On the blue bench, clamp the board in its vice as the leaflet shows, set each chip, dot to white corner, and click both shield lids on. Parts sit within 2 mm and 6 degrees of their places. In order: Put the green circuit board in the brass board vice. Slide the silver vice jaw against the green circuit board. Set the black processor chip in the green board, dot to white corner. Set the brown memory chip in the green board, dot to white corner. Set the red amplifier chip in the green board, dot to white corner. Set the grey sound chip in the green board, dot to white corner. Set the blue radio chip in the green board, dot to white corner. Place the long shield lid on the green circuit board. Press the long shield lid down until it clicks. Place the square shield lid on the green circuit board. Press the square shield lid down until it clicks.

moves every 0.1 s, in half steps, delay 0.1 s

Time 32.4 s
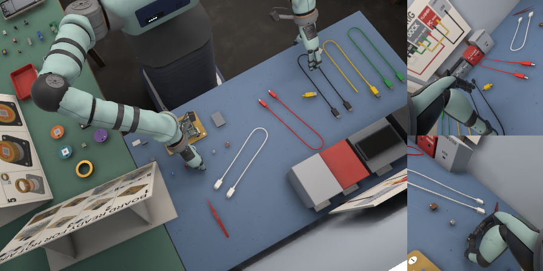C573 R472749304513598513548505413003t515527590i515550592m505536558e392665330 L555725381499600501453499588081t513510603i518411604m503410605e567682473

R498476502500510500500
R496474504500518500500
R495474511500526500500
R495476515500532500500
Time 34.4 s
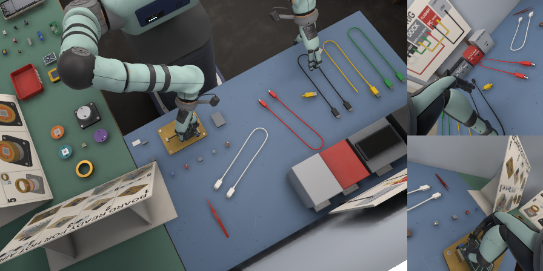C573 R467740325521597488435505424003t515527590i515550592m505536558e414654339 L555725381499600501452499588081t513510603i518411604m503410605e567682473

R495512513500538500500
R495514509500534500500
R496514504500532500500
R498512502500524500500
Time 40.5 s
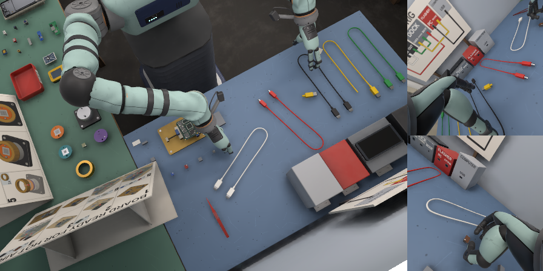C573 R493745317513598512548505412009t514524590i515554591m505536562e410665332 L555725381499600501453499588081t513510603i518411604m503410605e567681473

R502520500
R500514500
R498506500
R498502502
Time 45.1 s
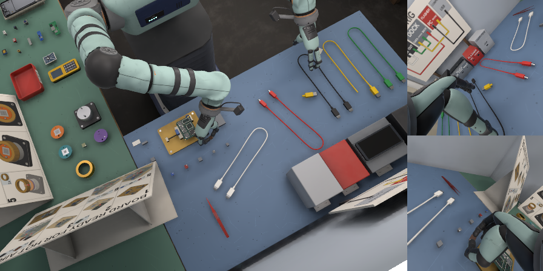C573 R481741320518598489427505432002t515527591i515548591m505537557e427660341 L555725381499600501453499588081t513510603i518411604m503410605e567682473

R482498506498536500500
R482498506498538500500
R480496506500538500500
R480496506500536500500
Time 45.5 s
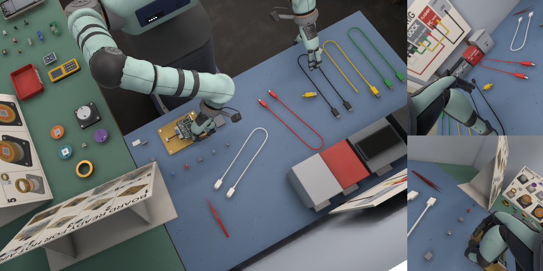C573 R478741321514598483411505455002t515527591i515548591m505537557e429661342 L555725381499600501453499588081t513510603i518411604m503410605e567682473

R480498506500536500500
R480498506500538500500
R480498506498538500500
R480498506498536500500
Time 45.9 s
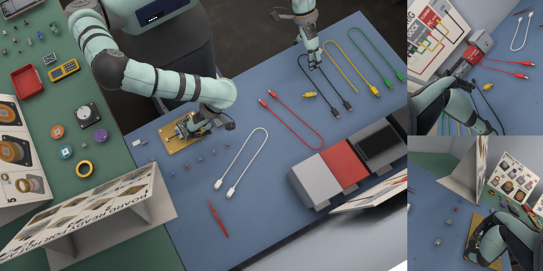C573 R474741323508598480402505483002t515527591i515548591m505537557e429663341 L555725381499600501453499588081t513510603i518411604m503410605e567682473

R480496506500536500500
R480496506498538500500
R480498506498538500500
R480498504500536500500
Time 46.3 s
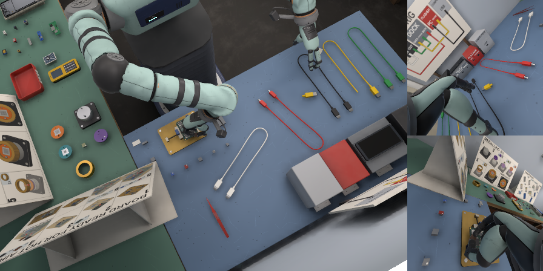C573 R470740324502597477401505511002t515527591i515548591m505537557e429664340 L555725381499600501453499588081t513510603i518411604m503410605e567682473

R480498504500536500500
R480498506500536500500
R482496506498538500500
R486498503498538500500
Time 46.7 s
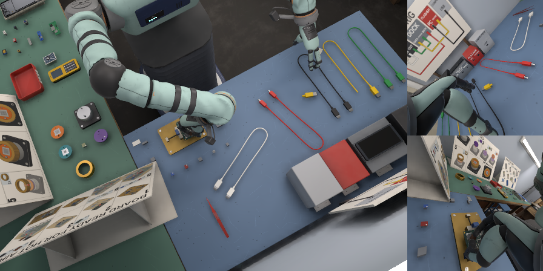C573 R466741324495597477408505539002t515527591i515548591m505537557e426666338 L555725381499600501453499588081t513510603i518411604m503410605e567682473

R488498503500538500500
R488498503500536500500
R490500503500536500500
R492502503500536500500
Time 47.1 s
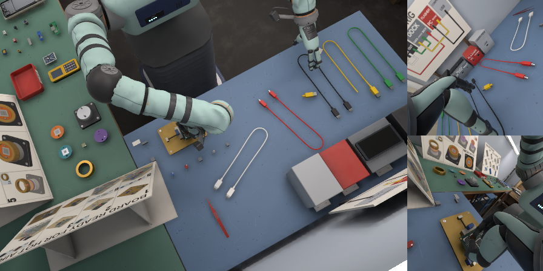C573 R464741325489597478423505563002t515527591i515548591m505537557e423669335 L555725381499600501453499588081t513510603i518411604m503410605e567681473

R494508501500538500500
R494512501500536500500
R494514501500532500500
R496514500502528500500
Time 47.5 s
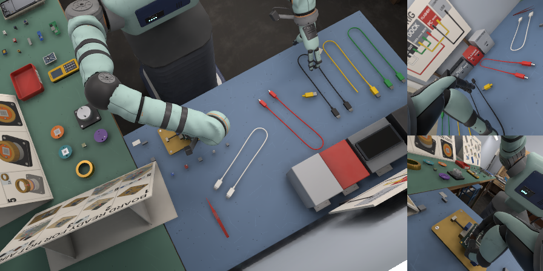C573 R463743325483597482444505582002t515527591i515548591m505537557e421674332 L555725381499600501453499588081t513510603i518411604m503410605e567681473

R496512500500520500500
R496506500500512498500
R496502502500506498500t501504498i500499500
hold
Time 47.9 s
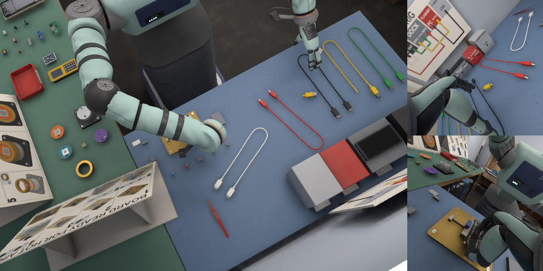C573 R463746325480597486458505591002t515527591i515548591m505537557e419677331 L555725381499600501453499588081t513510603i518411604m503410605e567681473

hold
R500498502500490500500
R500498504500482500500
R498500504500486500500
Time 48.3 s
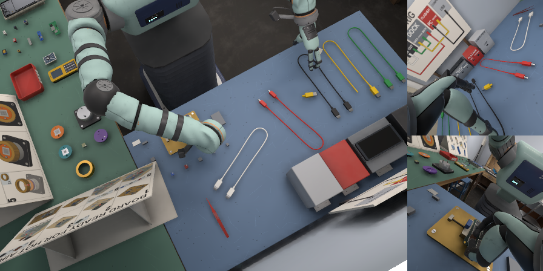C573 R463746325481597485456505590002t515528590i515548592m505537557e419677331 L555725381499600501452499588081t513510603i518411604m503410605e567681473

R496502504
hold
R498498500
R498498500
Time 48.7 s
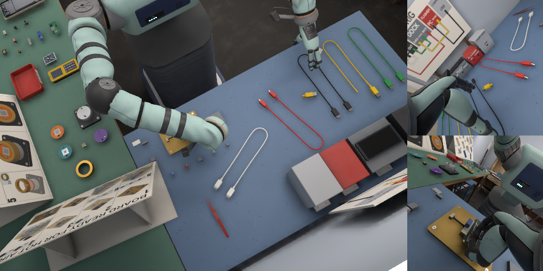C573 R463746326481597484450505587002t515528590i515548592m505537557e420677331 L555725381499600501453499588081t513510603i518411604m503410605e567681473

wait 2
Rt500502499
Rt500501500i500499500
Rt500499500i500501500
Rt500499500i500502500
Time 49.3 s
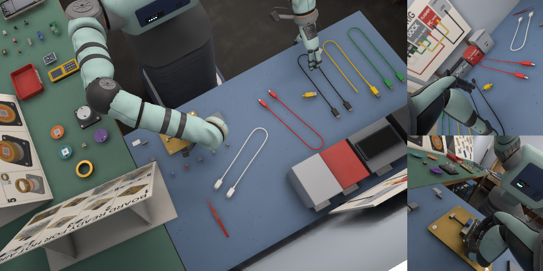C573 R463746325481597484450505587002t515528591i515548592m505537557e420677331 L555725381499600501453499588081t513510603i518411604m503410605e567681473

Rt500498500i500503500
Rt500497500i499503500
Rt500498500i499503500
Ri499503501
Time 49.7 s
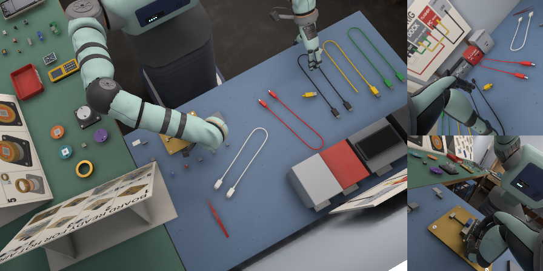C573 R463747325481597484450505587005t515526591i515550591m505537557e420677331 L555725381499600501453499588081t513510603i518411604m503410605e567681473

hold
hold
hold
R496496500i499502500
R498492502
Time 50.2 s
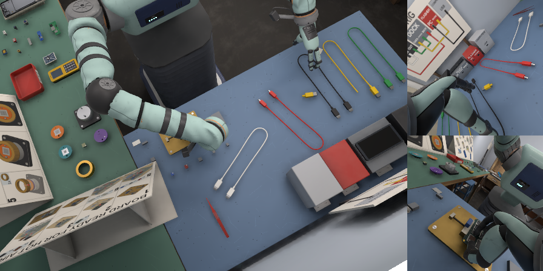C573 R463746325481597484450505587007t515525591i515552592m505537557e420677331 L555725381499600501452499588081t513510603i518411604m503410605e567681473

R498486502i500502500
R496482502m500500503
R496480502i500499500m500499504
R496480502t500501500i500499500
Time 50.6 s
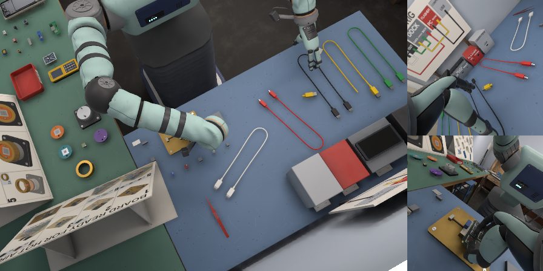C573 R463744325481597484450505587008t515525591i515554592m505537557e420675331 L555725381499600501453499588081t513510603i518411604m503410605e567681473

R498482498500494500500m500500503
R498486496500482500500
R495490494500466500500
R493494489500448498500
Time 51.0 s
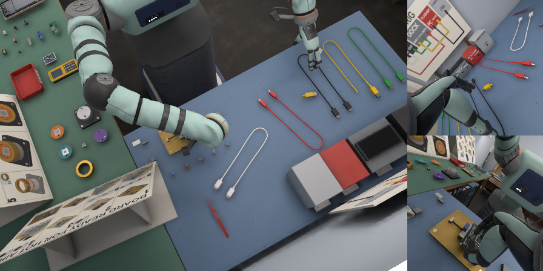C573 R463741325482597483445505583007t515525591i515554592m505536562e420673333 L555725381499600501452499588081t513510603i518411604m503410605e567681473

R495496484502432498500
R494498480502422500500
R492498479500418500500
R492498479500418498500
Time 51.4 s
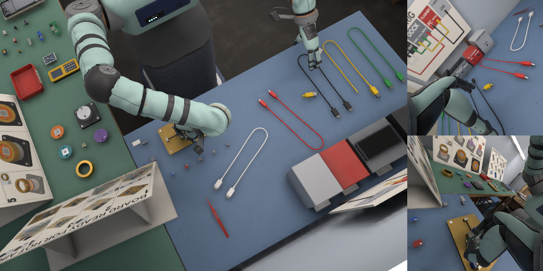C573 R463741321493597478412504548007t515525591i515554592m505537562e423667336 L555725381499600501453499588081t513510603i518411604m503410605e567681473

R492496477502418500500
R492496475502418500500
R492496477500418500500
R492498479500418500500
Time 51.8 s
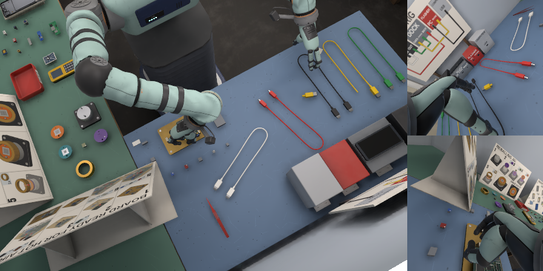C573 R461741316508598480401505486007t515526591i515554592m505537562e419661337 L555725381499600501453499588081t513510603i518411604m503410605e567681473

R494498476502418500500
R494498476502418500500
R492496477500418500500
R494496476500418500500
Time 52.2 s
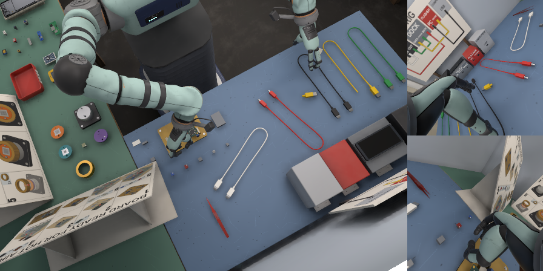C573 R461741311517598489429505430007t515526591i515554592m505537562e408657336 L555725381499600501453499588081t513510603i518411604m503410605e567681473

R494496476502420502500
R496496474500420502500
R498496474500418500500
R498496476502420500500
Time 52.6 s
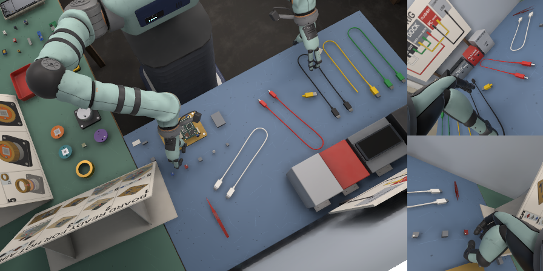C573 R460741305518598502484505401007t515526591i515554592m505537562e393657334 L555725381499600501453499588081t513510603i518411604m503410605e567681473

R496496478500428500500
R496498480500440498500
R499500486500460498500
R499506492500480498500
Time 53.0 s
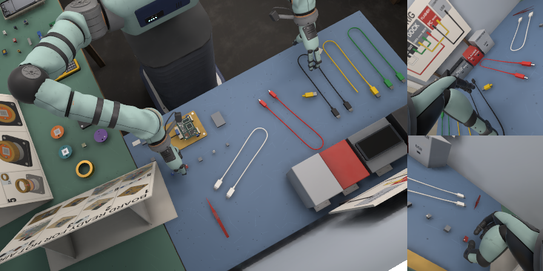C573 R460741301513599511539505408007t515526591i515554592m505537562e381661333 L555725381499600501453499588081t513510603i518411604m503410605e567681473

R500510498502492498500
R498512500
R498508502500500500500
hold
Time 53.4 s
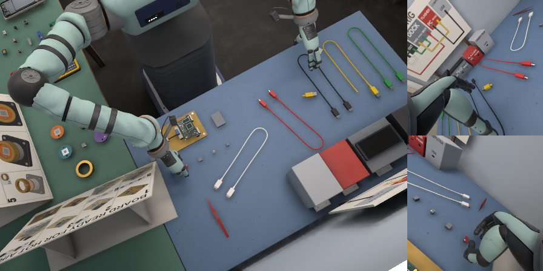C573 R460743299513598513548505412007t515526591i515554592m505537562e380663332 L555725381499600501453499588081t513510603i518411604m503410605e567682473

hold
hold
hold
R498490500
R496482500500502500500t500501500i501497500
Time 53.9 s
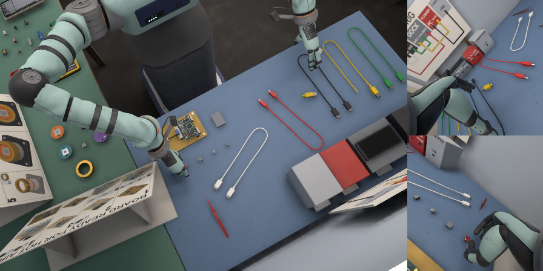C573 R460744299513598513548505412007t515526591i515554592m505537562e380663332 L555725381499600501453499588081t513510603i518411604m503410605e567681473

R496482502500508500500t500504500i501495500
R499486506500516500500i501495500e514490503
R501492512500534502500i500495500e528488501
R502496518502552502500t500503500i500495500e542488500
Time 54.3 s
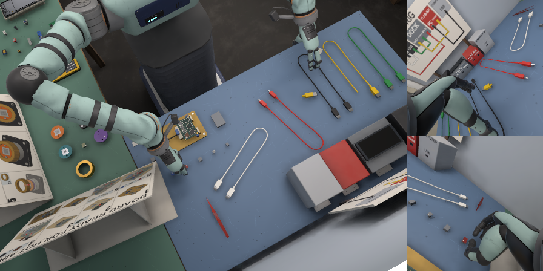C573 R460741300514598511539505408002t515529591i516549592m505537562e380661333 L555725381499600501452499588081t513510603i518411604m503410605e567682473

R502496522502568502500i500495500e557482503
R500496524502578502500t500503500i501495499
R502498526502582504500t500504500
R504498526502584504500t500504499
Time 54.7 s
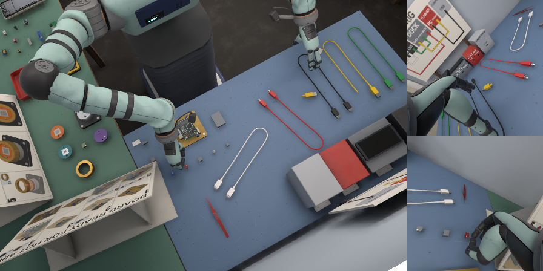C573 R460740305517598505487507401000t515531591i516544592m505537562e391657334 L555725381499600501452499588081t513510603i518411604m503410605e567682473

R507498527502584502500t500505500
R507496527502584502500t500500499
R502496526504584502500t500502498i500496498m500500499
R500498526504584500500t501505496i501494496m500500497
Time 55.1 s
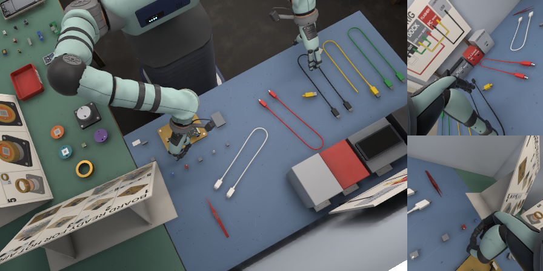C573 R462740310517599496430509429000t515533591i516543592m505537562e407656336 L555725381499600501452499588081t513510603i518411604m503410605e567682473

R502500526504582500500t501506496i501493496
R502500526504582498500t501506497m500500497
R502500524502582498500m500500497
R504498522502582498500
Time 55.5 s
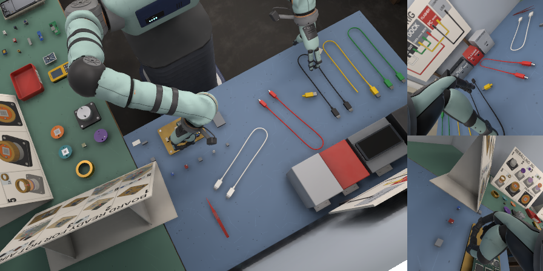C573 R463741316513599489402511486000t515534590i518541591m505537559e417660336 L555725381499600501452499588081t513510603i518411604m503410605e567682473

R504498524502582498500t501506497m500500497
R502498524502582498500
R504498526502582496500m500500498
R504498524500580496500m500500498
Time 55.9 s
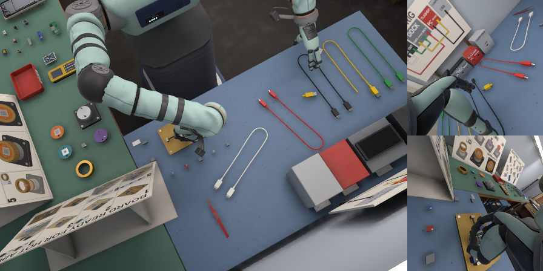C573 R465741320505598483413512547000t515534590i519541591m505537556e420666335 L555725381499600501453499588081t513510603i518411604m503410605e567682473

R502498520500570496500m500500498
R502498518500560496500
R499504512500540498500m500501498
R497510508502522498500m500501499
